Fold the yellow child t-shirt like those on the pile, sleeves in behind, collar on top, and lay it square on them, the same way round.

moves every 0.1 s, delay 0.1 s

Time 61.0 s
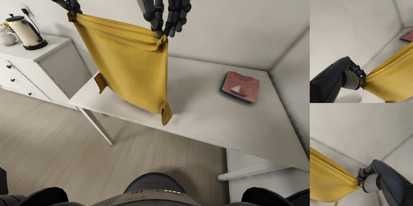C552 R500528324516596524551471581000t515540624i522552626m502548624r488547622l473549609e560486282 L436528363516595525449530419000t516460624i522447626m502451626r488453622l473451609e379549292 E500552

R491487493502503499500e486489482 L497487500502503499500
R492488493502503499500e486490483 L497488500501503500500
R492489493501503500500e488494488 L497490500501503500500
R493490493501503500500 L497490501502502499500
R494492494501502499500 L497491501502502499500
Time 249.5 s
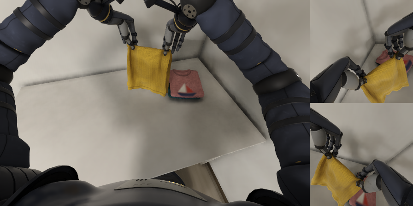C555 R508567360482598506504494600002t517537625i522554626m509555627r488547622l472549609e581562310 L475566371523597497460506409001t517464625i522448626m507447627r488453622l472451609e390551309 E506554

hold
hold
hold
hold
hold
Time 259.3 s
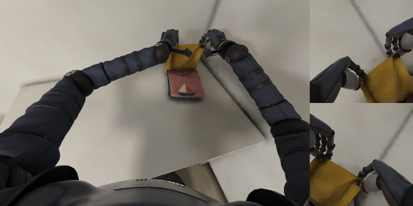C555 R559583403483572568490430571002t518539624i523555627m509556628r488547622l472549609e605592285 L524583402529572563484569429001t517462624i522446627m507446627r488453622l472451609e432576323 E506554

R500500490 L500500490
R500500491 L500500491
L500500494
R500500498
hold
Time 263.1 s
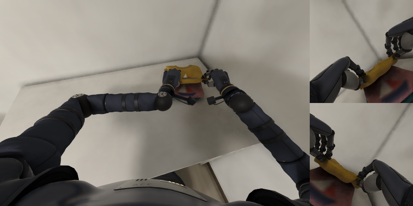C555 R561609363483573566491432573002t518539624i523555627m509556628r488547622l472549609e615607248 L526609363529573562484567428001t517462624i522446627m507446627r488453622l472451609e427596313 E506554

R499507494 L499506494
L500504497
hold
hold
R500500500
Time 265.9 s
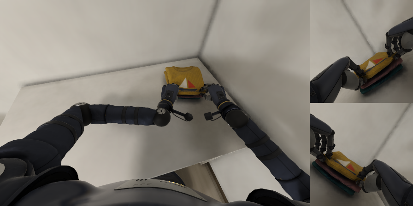C555 R560622354482575564490434574002t518539624i523555627m509556628r488547622l472549609e613612236 L525622353529574561484566427001t517462625i522446627m507446627r487452622l472451609e426603308 E506554

R499499503t499515493i498495496m496498496r500508500l498513502 L500500502t500484493i499505497m498500497r500492500l498489501
R500499503t498488500i499514499m497514498r499527502l499524501 L500499503t498510499i499486500m497489498r499474502l499477501
R500499503t499477501i500517500m499517499r500526500l501524499 L501498503t498521500i499484499m498484499r499472501l500476500
R500498502t499475500i500519499m499518498r500518499 L501498502t498524501i499479498m499484499r501482499l501486499
Rt499486500i500510499m499509499l502508499 L500498501i500488499m500487500r501494498l502491499
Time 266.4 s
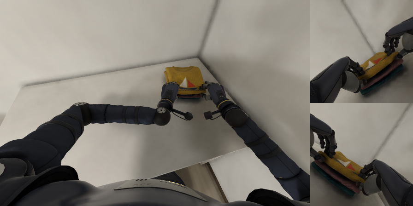C555 R560622355482575564490434574023t515529624i521567626m505568626r487570623l471571611e613612237 L525621354528574561484566427019t516469624i521435626m504435625r486429624l471430610e426603309 E506554

R500500500t499491500i500503500 Lt500504500m500494500
R500500501t500494500l500501500 L500499501i501500500
R500499499t500495500i500499500 L501499499t500498500i500501500
R500499497m500499500 L501499497
R500499495t500501501 L501499494
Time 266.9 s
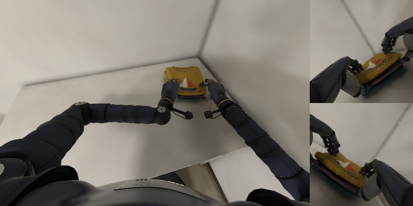C555 R560621355482575564490434574047t515515624i521576626m504577625r487577622l472578610e613611238 L525621354529574561484566427045t515483624i521423625m504424625r487423622l473421610e426603309 E506554

R500499492t500503500 L501498492
R499498491t500504500 L500498491
R499498491 L500499490
R500498491500501499500 L499499491499500500500
R499497490498501499500e505495495 L497497491498500499500
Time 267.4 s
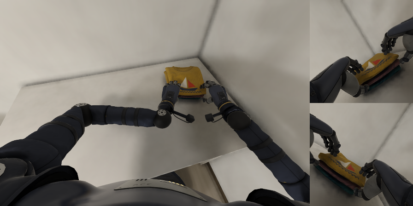C555 R560620351482575564490434574044t515517624i521576625m504576625r487577622l472578610e614611234 L525620350529574561484566427044t515483624i521424625m504424625r487423622l473421610e426604308 E506554

R498495489497502500500e506493497 L495495490497500499500
R498493488497502500500e505494497 L493493489496500500500
R498491487497502499500 L491491489496500500500
R497490488497502499500 L490490488497500500500e492495502
R497490489497502499500 L489490489497500500500
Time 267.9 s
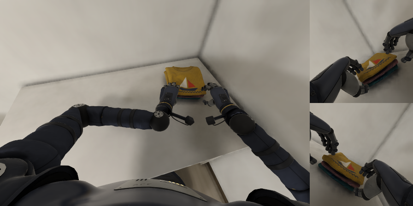C555 R559617344485578561492437578044t515517624i521576625m504576625r487577622l472578610e616608232 L522617344529577556484562423044t515483624i521424625m504424625r487423622l473421610e424604307 E506554

R496489491497502499500 L489490490496500500500
R495489493497501500500 L490489491496500500500
R495490495497501500500 L490489494497500501500
R495490497497502499500 L490490496497500501500
R495490498496502499500 L490490496497500501500
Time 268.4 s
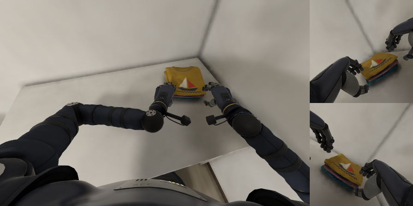C555 R557611339488581557494442581044t515517624i521576625m504576625r487577622l472578610e617607234 L517611339529581551484557419044t515483624i521424625m504424625r487423622l473421610e420602308 E506554

R495490498496502500500 L490490497497500501500
R495490499497501500500 L489490499496499501500
R495489499497501500500 L489490499
R495489500497502500500 L489490500497500500500e492491502
R494490501497502500500 L489490501496499500500e491489504
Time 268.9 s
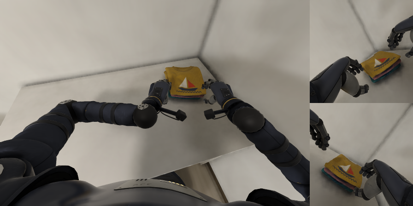C555 R555606338490585552496447585044t515517624i521576625m504576625r487577622l472578610e616607241 L511606337528584546484552416044t515483624i521424625m504424625r487423622l473421610e416599308 E506554

R494490501497501500500 L489489502497499501500
R495489502497501499500 L489490503497500501500
R495490502497501499500 L489490503497500501500
R495492502497501500500 L491492502
hold
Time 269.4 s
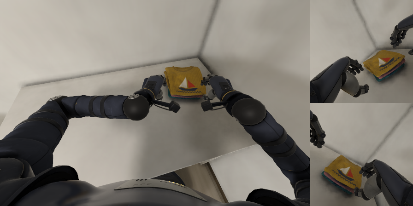C555 R552601339492588547498452588044t515517624i521576625m504576625r487577622l472578610e613608251 L504600338526587541484546413044t515483624i521424625m504424625r487423622l473421610e411593310 E506554

hold
hold
hold
R497498500t500491500i500509500m500509500r500509500l500509500 L495498502499500500500t500508500i500491500m500492500r500492500l500492500
R493497499499499500500t500483500i500517500m500517500r500516500l500517498 L490495504t500517500i500483500m500483500r500484500l500485498
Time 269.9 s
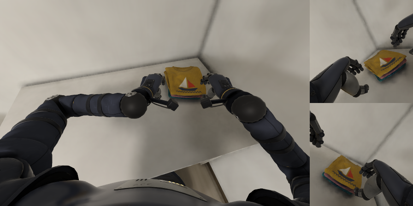C555 R551600339493588546499453589044t515517624i521576625m504576625r487577622l472578610e612608254 L503600338526587541484546413044t515483624i521424625m504424625r487423622l473421610e410593310 E506554

R490495499498498499500t500476500i500523500m500524500r501521500l500520494 L486493505499500499500t500523500i500477500m500477500r500482500l500481495
R488494499498498499500t500479499i500520499m500521500r501518500l500515494 L484492506498500499500t500521499i500482500m500479500r500482499l500486494
R486493498497498499500l500509495 L480491507498500500500t500513498l500492496
R485492498497497499500i500504499r500507499 L478490508i500495499r500492500l499494497
R483491498497497499500 L475489508498500500500r500495500e473483490
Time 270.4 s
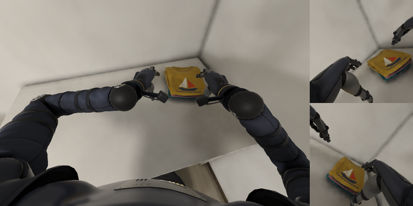C555 R546597338492590543496457590096t515490624i521605624m504605625r488603622l472602603e609609261 L495596341527588538484543411096t515511623i521397625m504395626r487398622l473400605e401589307 E506554

R481491498496497499500 L474488508497501500500
R480490498496497499500 L472488508497501500500
R480490498496497499500 L470488508
R479490498495496499500 L469488508498500500500
R478489497495496499500 L468489507497500500500
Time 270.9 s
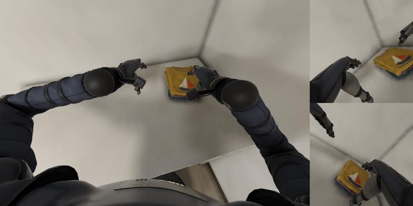C555 R535592337492593536489463592096t515488623i521606624m504606625r488606621l473601604e600608275 L481589346527590535483540410096t515512623i521394624m504394626r487393622l472396602e386580299 E506554

R478489497496497499500 L468489507497499501500
R478489498496497499500 L468489507498498502500
R478489498495496499500e480488525 L468490506498497502500
R478489498495496499500e481487524 L468491505498497503500
R479489497496496499500e485484522 L469491504498498503500
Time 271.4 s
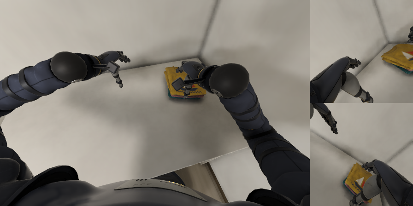C555 R523586335492596527482472594096t515488623i521606624m504606625r488606621l473601604e589603290 L463584349524592531485535408096t515512623i521394624m504394626r487393622l472396602e373570287 E506554

R479490497496497500500e490479520 L470492504498498502500
R480490498496497500500e493476519 L471492504498498502500
R481491498496497499500e494476517 L472493503498498503500
R483492498496497499500e495477515 L474494502498498503500
R484492498497497500500e496480512 L476494502499498502500
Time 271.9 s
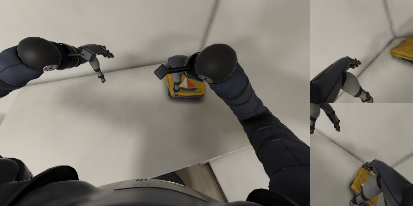C555 R512581334492598519476480595096t515488623i521606624m504606625r488606621l473601604e583591301 L446579351518594528487530406096t515512623i521394624m504394626r487393622l472396602e366563275 E506554

R486492499497497500500e495483510 L479496501499498501500
R488493499498498500500e495484509 L482497501499498501500
R490495499498498500500e496487507 L485497501499499502500
R493496499e497488505 L488497500
R496498499
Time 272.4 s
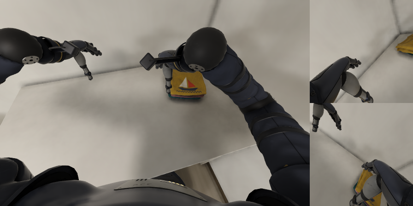C555 R504577333492599513471485595096t515488623i521606624m504606625r488606621l473601604e580581306 L434577352514595526489528405096t515512623i521394624m504394626r487393622l472396602e363558268 E506554

R499500499500500500500
L500500500
hold
hold
hold
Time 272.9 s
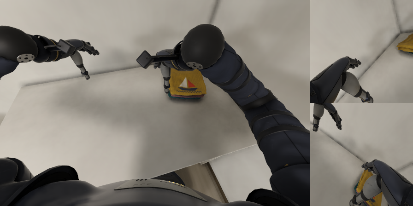C555 R503576332492599513471485595096t515488623i521606624m504606625r488606621l473601604e579580307 L433576352514596526489528405096t515512623i521394624m504394626r487393622l472396602e362557266 E506554

hold
hold
hold
hold
hold
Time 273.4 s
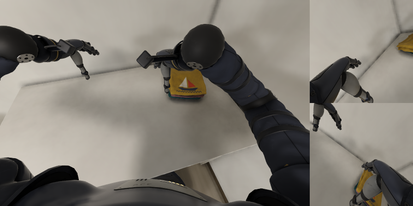C555 R503576332492599513471485595096t515488623i521606624m504606625r488606621l473601604e579580307 L433576352514596526489528405096t515512623i521394624m504394626r487393622l472396602e362557266 E506554

done
